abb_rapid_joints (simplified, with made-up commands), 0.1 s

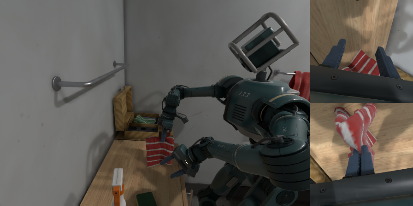R joints 79 21 -81 103 72 -96 81, 445 -34 137, 17 -1 -99, 3 100 0, 3. L joints 97 57 -126 135 18 -50 -4, 432 152 101, 66 -30 -69, 63 -29 72, 58. Torso joints 392. Base. Camera 513 781 585, -2 -95 -30, -100 1 3
T_ROB_R: MoveAbsJ [79.3,21.2,-81.1,103.1,71.5,-95.7,81.4], v10, fine, tool0;
T_ROB_R: g_MoveTo 3.0;
T_ROB_L: MoveAbsJ [97.4,56.7,-126.5,134.9,18.3,-50.0,-4.2], v10, fine, tool0;
T_ROB_L: g_MoveTo 58.4;
Set_torso [391.5];
Set_base [0.0,0.0,0.0];

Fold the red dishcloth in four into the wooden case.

T_ROB_R: MoveAbsJ [81.0,21.3,-79.5,103.1,73.5,-97.6,81.0], v150, fine, tool0;
T_ROB_R: g_MoveTo 0.0;
Set_base [-0.2,-0.1,0.0];
